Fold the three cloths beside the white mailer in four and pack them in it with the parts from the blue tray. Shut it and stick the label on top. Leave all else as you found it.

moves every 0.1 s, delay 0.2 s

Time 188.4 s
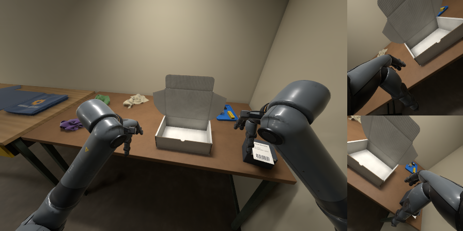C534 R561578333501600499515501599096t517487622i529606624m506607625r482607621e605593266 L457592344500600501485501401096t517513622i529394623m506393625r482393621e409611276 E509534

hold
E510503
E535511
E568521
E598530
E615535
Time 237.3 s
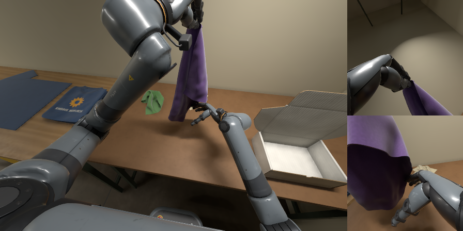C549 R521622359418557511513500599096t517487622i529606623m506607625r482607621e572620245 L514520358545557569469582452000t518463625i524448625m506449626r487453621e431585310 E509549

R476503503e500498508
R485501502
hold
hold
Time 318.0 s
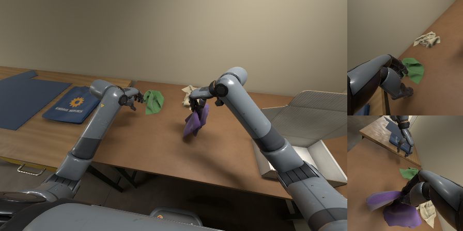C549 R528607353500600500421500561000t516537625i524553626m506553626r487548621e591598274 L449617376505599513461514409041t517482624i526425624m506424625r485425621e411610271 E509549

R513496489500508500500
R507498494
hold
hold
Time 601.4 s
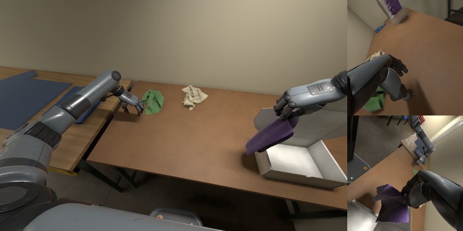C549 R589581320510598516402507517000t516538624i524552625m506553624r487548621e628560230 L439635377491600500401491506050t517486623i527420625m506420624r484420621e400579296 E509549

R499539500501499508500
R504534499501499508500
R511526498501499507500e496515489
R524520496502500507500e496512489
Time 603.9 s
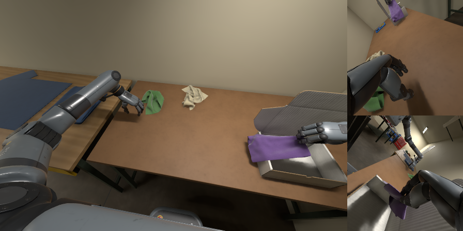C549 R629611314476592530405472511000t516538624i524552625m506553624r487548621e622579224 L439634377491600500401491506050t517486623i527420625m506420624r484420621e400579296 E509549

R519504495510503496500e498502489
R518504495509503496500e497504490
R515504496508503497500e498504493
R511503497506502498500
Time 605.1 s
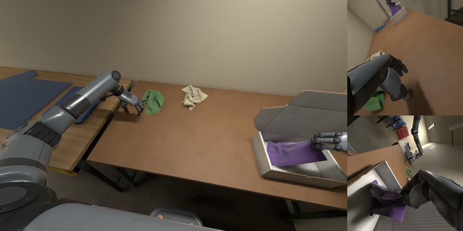C549 R642613312487585551403478512000t516538624i524552625m506553624r487548621e621581218 L439634377491600500401491506050t517486623i527420625m506420624r484420621e400579296 E509549

hold
hold
hold
hold
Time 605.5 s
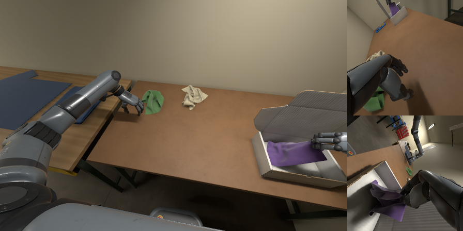C549 R642613312487585551403478512000t516538624i524552625m506553624r487548621e621581218 L439634377491600500401491506050t517486623i527420625m506420624r484420621e400579296 E509549

hold
hold
hold
R499488501497500499500
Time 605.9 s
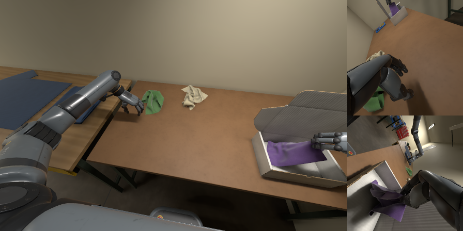C549 R642613312486585551403478512000t516538624i524552625m506553624r487548621e621581218 L439634377491600500401491506050t517486623i527420625m506420624r484420621e400579296 E509549

R498476502494500497500
R494464503490500494500
R490457504487501493500
R486457505486501493500
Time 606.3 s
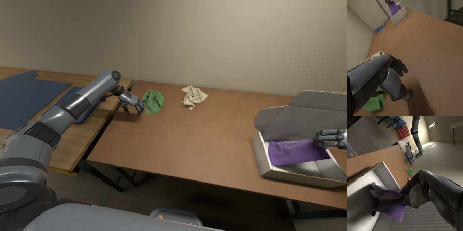C549 R641607312489589545403482513000t516538624i524552625m506553624r487548621e623576219 L439634377491600500401491506050t517486623i527420625m506420624r484420621e400579296 E509549

R484461505486501493500e509466509
R481468505487501494500
R477472505490500494500
R470476505493500496500
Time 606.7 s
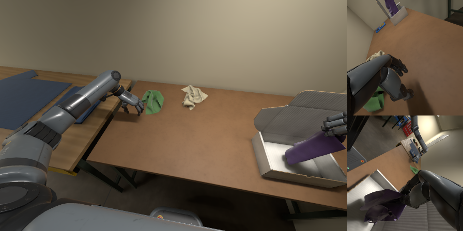C549 R635588314502597524402497517000t516538624i524552625m506553624r487548621e627562223 L439634377491600500401491506050t517486623i527420625m506420624r484420621e400579296 E509549

R463478506495500497500
R457482507496500497500
R454486508497500497500e501486506
R454492508498499498500e501485505
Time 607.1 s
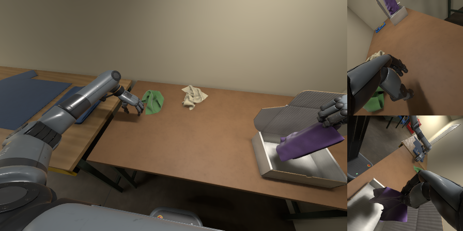C549 R622580316507599515402505517000t516538624i524552625m506553624r487548621e628556226 L439634377491600500401491506050t517486623i527420625m506420624r484420621e400579296 E509549

R455497507498499499500
R457500507498500501500
R458501507
R457502507499500501500
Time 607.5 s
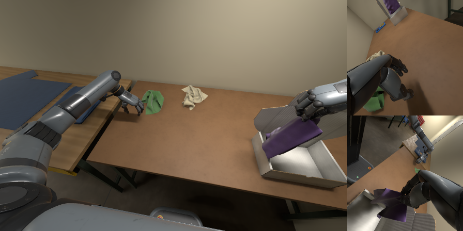C549 R600577319511599511402509517000t516538624i524552625m506553624r487548621e628550229 L439634377491600500401491506050t517486623i527420625m506420624r484420621e400579296 E509549

R456503508498500501500
R456503508
R456504508499500501500
R456504508499500501500
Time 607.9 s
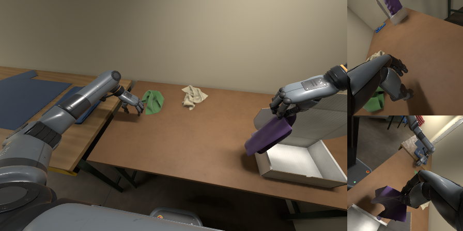C549 R584578321511599508402509517000t516538624i524552625m506553624r487548621e628550236 L439634377491600500401491506050t517486623i527420625m506420624r484420621e400579296 E509549

R456504507499499502500
R455505507499499502500
R456505507499500501500
R456505507499500501500
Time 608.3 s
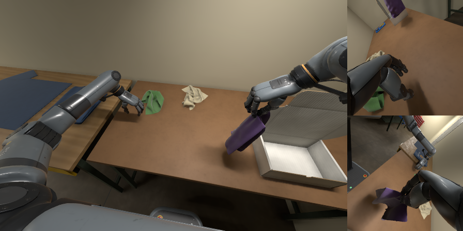C549 R563580324509599505402508516000t516538624i524552625m506553624r487548621e626556249 L439634377491600500401491506050t517486623i527420625m506420624r484420621e400579296 E509549

R457505507499500502500
R457506506499500502500
R457507506499500503500
R457507506
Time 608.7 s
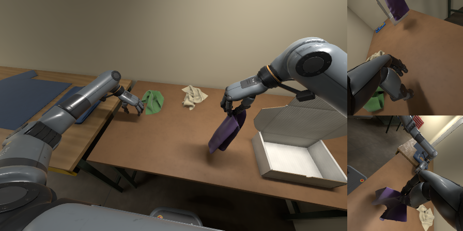C549 R546582327508600503402508516000t516538624i524552625m506553624r487548621e621561262 L439634377491600500401491506050t517486623i527420625m506420624r484420621e400579296 E509549

R458508506500500503500
R458509506499500504500
R458510506499500504500
R458511506500500503500
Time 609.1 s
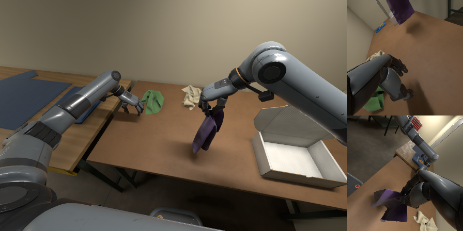C549 R525586330504600501401504516000t516538624i524552625m506553624r487548621e613566274 L439634377491600500401491506050t517486623i527420625m506420624r484420621e400579296 E509549

R460511506500500503500
R468509505
R477506504500500502500
R488503502
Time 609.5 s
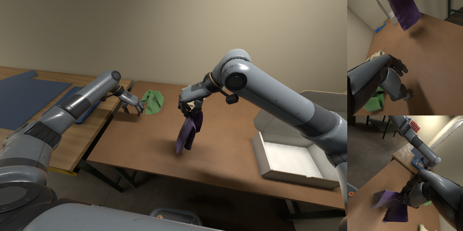C549 R509591332501600500401501516000t516538624i524552625m506553624r487548621e603570284 L439635377491600500401491506050t517486623i527420625m506420624r484420621e400579296 E509549

hold
hold
hold
hold
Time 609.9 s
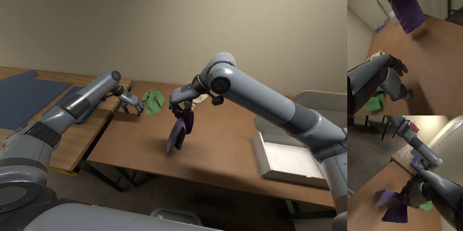C549 R505592333500600500401500516000t516538624i524552625m506553624r487548621e601570285 L439635377491600500401491506050t517486623i527420625m506420624r484420621e400579296 E509549

hold
hold
hold
hold
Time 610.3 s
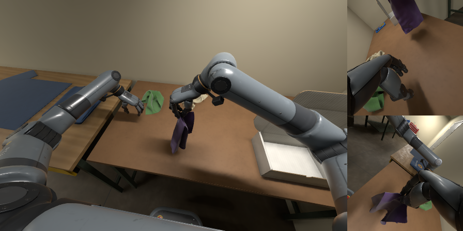C549 R505592333500600500401500516000t516538624i524552625m506553624r487548621e601570285 L439635377491600500401491506050t517486623i527420625m506420624r484420621e400579296 E509549

hold
hold
hold
hold
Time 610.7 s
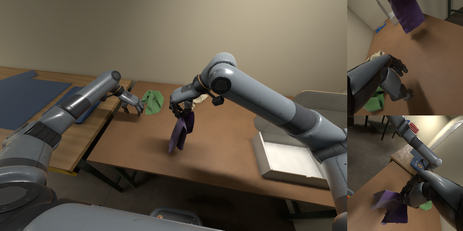C549 R505592333500600500401499516000t516538624i524552625m506553624r487548621e601570285 L439634377491600500401491506050t517486623i527420625m506420624r484420621e400579296 E509549

hold
hold
hold
hold
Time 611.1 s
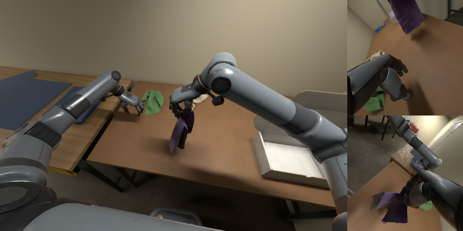C549 R505592333500600500401499516000t516538624i524552625m506553624r487548621e601570285 L439634377491600500401491506050t517486623i527420625m506420624r484420621e400579296 E509549

hold
hold
hold
hold
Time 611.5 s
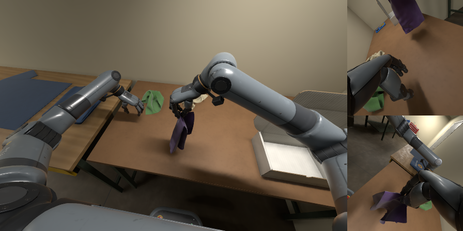C549 R505592333500600500401500516000t516538624i524552625m506553624r487548621e601570285 L439634377491600500401491506050t517486623i527420625m506420624r484420621e400579296 E509549

hold
hold
hold
hold
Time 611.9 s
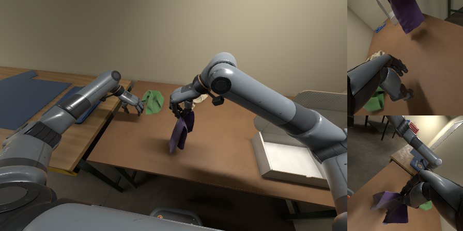C549 R505592333500600500401500516000t516538624i524552625m506553624r487548621e601570285 L439634377491600500401491506050t517486623i527420625m506420624r484420621e400579296 E509549

hold
hold
hold
hold
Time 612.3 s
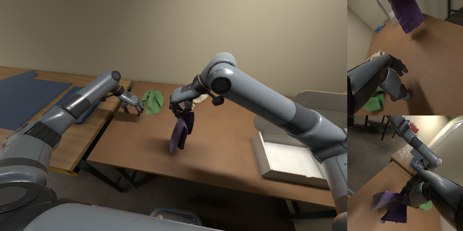C549 R505592333500600500401499516000t516538624i524552625m506553624r487548621e601570285 L439634377491600500401491506050t517486623i527420625m506420624r484420621e400579296 E509549

hold
hold
hold
R501500502499504499500
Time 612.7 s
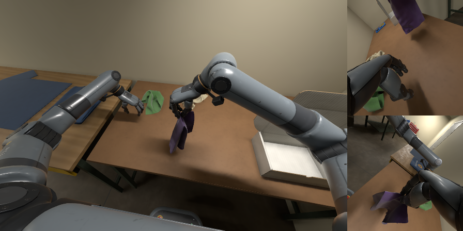C549 R505592333500600500401499516000t516538624i524552625m506553624r487548621e601570285 L439634377491600500401491506050t517486623i527420625m506420624r484420621e400579296 E509549

R503501504499508499500
R504501506498513498500
R505502507497517497500
R505502508498518497500
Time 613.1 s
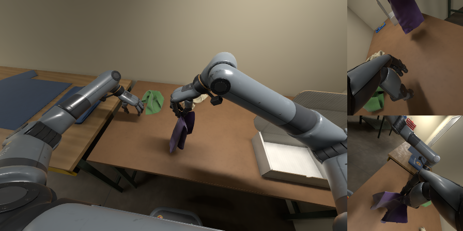C549 R507592334501600498404502527000t516538624i524552625m506553624r487548621e602570285 L439635377491600500401491506050t517486623i527420625m506420624r484420621e400579296 E509549

R505502508498518497500e502494501
R505502508497518497500
R505502508497518497500
R505502507498518497500
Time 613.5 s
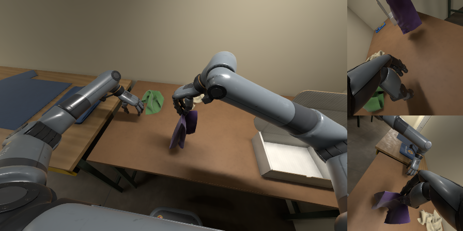C549 R509593338505600492417509554000t516538624i524552625m506553624r487548621e602567285 L439634377491600500401491506050t517486623i527420625m506420624r484420621e400579296 E509549

R506502506498518497500
R506501505498518497500
R506501504497518497500
R505501503497518497500
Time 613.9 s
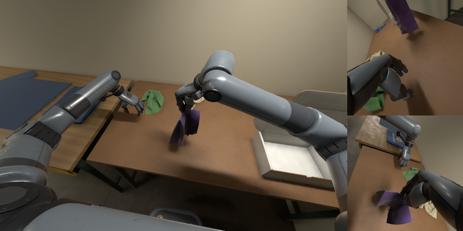C549 R512594341507599487435514575000t516538624i524552625m506553624r487548621e601567286 L439634377491600500401491506050t517486623i527420625m506420624r484420621e400579296 E509549

R505500503498518497500t503517494
R505500502498519497500
R505500501497518497500
R506500500497518498500
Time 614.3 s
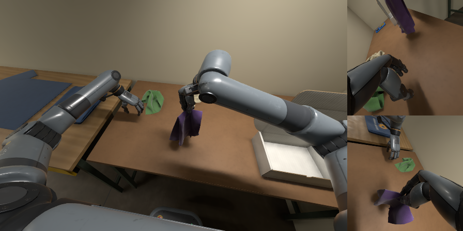C549 R514594341507598482456519588000t516538624i524552625m506553624r487548621e600566288 L439634377491600500401491506050t517486623i527420625m506420624r484420621e400579296 E509549

R506500500496518500500
R506500500496518500500
R506500500496518500500
R506500499496518501500
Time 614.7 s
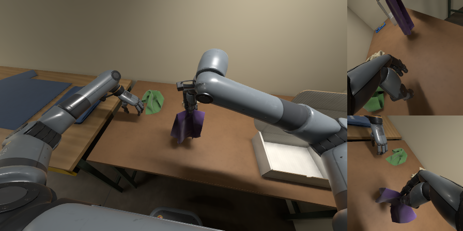C549 R516594341503597475481525595000t516538624i524552625m506553624r487548621e598565289 L439634377491600500401491506050t517486623i527420625m506420624r484420621e400579296 E509549

R507500499496518501500
R507500500496519500500
R507500500496518500500
R507500499496518501500e501494501
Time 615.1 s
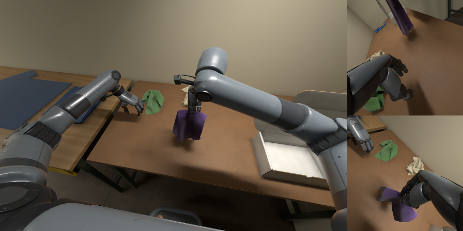C549 R519594341494595470508530595000t516538624i524552625m506553624r487548621e597566290 L439634377491600500401491506050t517486623i527420625m506420624r484420621e400579296 E509549

R507500499496518501500e506483500
R507500499496518500500e506477501
R507500499496518500500e504481501
R507500499496518500500e503481501
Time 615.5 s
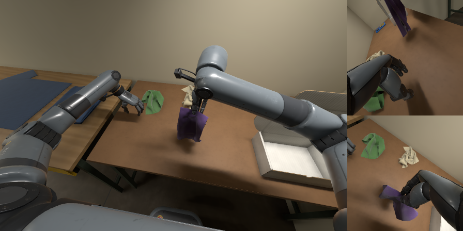C549 R521594341485593468532536588000t516538624i524552625m506553624r487548621e599561290 L439634377491600500401491506050t517486623i527420625m506420624r484420621e400579296 E509549

R508499499496518501500e505482499
R508499499497518501500e504481499
R508500498497519502500e505487497
R508500497498519503500e505494496
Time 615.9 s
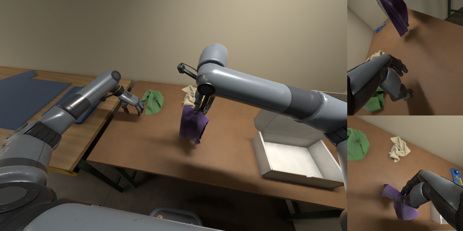C549 R525594340474591469557541571000t516538624i524552625m506552624r487548621e601553290 L439634377491600500401491506050t517486623i527420625m506420624r484420621e400579296 E509549

R508501495498518503500
R507502495498518502500
R506502494498518503500
R507503493498518503500
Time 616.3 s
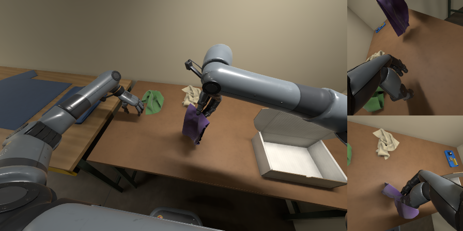C549 R527595339463589474571545555000t516538624i524552625m506552624r487548621e603552288 L439635377491600500401491506050t517486623i527420625m506420624r484420621e400579296 E509549

R508503492498518503500
R508503491498518503500
R509504490498518503500
R510505491498518503500
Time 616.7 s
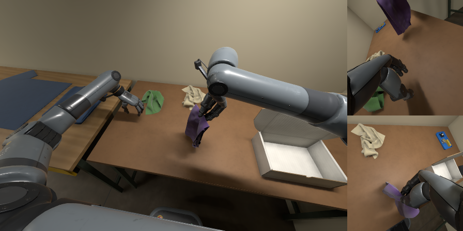C549 R530596335452587485582550529000t516538624i524552625m506552624r487548621e606554285 L439635377491600500401491506050t517486623i527420625m506420624r484420621e400579296 E509549

R510506491498518503500
R513508489498516502500
R516512488499513501500
R520518486500511501500
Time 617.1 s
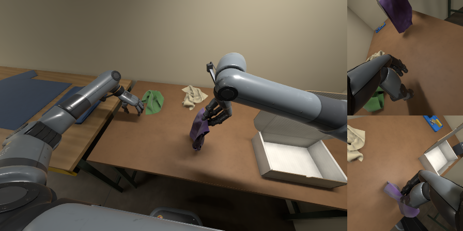C549 R535599332447585495584553509000t516538624i524552625m506552624r487548621e611555279 L439635377491600500401491506050t517486623i527420625m506420624r484420621e400579296 E509549

R524523486500509501500e518500474
R526524488500508501500
R525524492500507500500
R525523495499505499500e509508480
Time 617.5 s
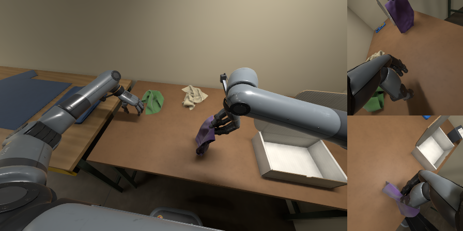C549 R544607327446584503584554497000t516538624i524552625m506552624r487548621e618555269 L439634377491600500401491506050t517486623i527420625m506420624r484420621e400579296 E509549

R525523496499504498500
R525523496500504497500
R525522496500503497500
R526521496500502497500
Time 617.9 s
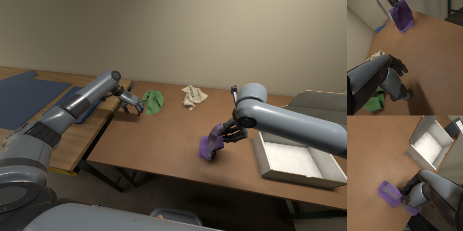C549 R555618325448585506585552491000t516538624i524552625m506552624r487548621e622558260 L439634377491600500401491506050t517486623i527420625m506420624r484420621e400579296 E509549

R526519496500502497500
R526518496500502497500
R527518496499501496500
R528517495499500495500
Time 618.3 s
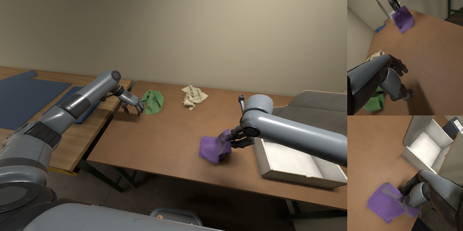C549 R566627323452587507586549488000t516538624i524552625m506552624r487548621e624558254 L439634377491600500401491506050t517486623i527420625m506420624r484420621e400579296 E509549

R528515496500500495500
R523512496500500497500
R517508497500500498500
R509504499500500498500
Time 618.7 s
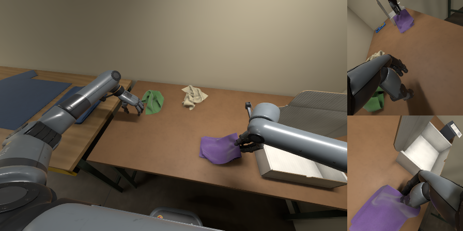C549 R578633322457590506589544488000t516538624i524552625m506552624r487548621e626557249 L439634377491600500401491506050t517486623i527420625m506420624r484420621e400579296 E509549

hold
R500500500
hold
hold
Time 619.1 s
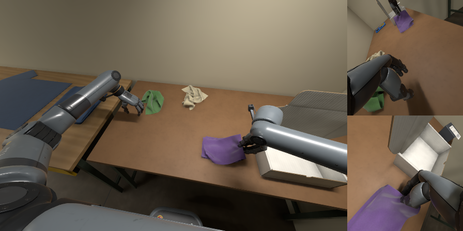C549 R580634321458591506590542488000t516538624i524552625m506552624r487548621e626557248 L439634377491600500401491506050t517486623i527420625m506420624r484420621e400579296 E509549

hold
R503495499501500500500
R506490498503500500500
R510485496504500499500
R514483495505500498500
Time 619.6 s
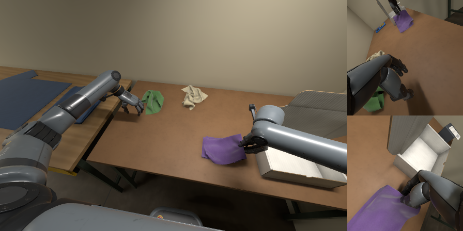C549 R582632321459591509590542489000t516538624i524552625m506552624r487548621e626554246 L439634377491600500401491506050t517486623i527420625m506420624r484420621e400579296 E509549

R517484495505500498500
R518487496505500499500
R520489497504500499500
R522491496504500499500
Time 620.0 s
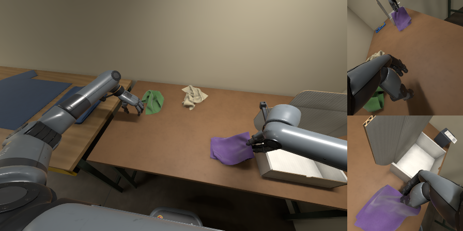C549 R588626320460591515591541491000t516538624i524552625m506552624r487548621e628546239 L439634377491600500401491506050t517486623i527420625m506420624r484420621e400579297 E509549

R523493496504500499500
R524494496503500500500
R524495496503500500500
R524497496504500499500
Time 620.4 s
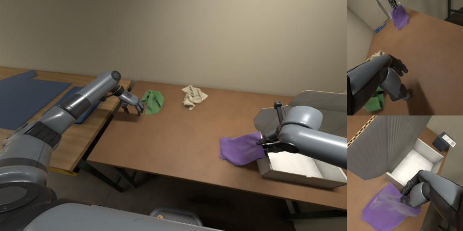C549 R599622318461590520591541494000t516538624i524552625m506552624r487548621e627537232 L439634377491600500401491506050t517486623i527420625m506420624r484420621e400579297 E509549

R524500496
R524502496
R524505496
R524507496
